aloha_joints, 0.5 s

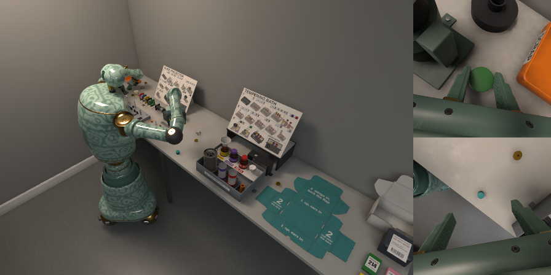R joints 106 59 -73 126 -126 135 129, 400 -250 1032, 0 -1 -100, 94 -35 1, 91. L joints 99 72 -120 59 100 -98 -27, 367 739 826, -40 50 -77, 78 62 -1, 38. Torso joints 252. Base. Camera -101 -1434 2008, 40 64 -65, 85 -52 0
[1.730, 1.260, -2.088, 1.027, 1.747, -1.714, -0.474, 0.34, 1.857, 1.028, -1.270, 2.193, -2.197, 2.359, 2.254, 0.83, 0.252, 0.000, 0.000, 0.000]

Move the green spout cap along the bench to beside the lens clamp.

[1.977, 1.442, -1.982, 1.443, 1.839, -2.164, -0.262, 0.00, 1.857, 1.028, -1.270, 2.192, -2.197, 2.359, 2.254, 0.83, 0.252, 0.000, 0.000, 0.000]
